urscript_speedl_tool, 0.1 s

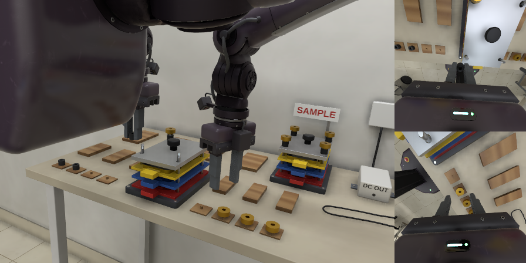R 72 269 592, 0 100 1, 77 0 64, 46. L -137 212 694, 0 100 0, 89 0 -46, 17. Base. Camera 354, 2 28 96, 100 -6 0

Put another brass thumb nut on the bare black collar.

speedl(in_tool([-0.023, -0.004, 0.091, 0.00, 0.00, 0.00]), a=5) # right
rq_move(148) # right
speedl(in_tool([0.003, -0.001, 0.000, 0.00, 0.00, 0.00]), a=5) # left
rq_move(255) # left
set_base([0.000, 0.000, 0.00])
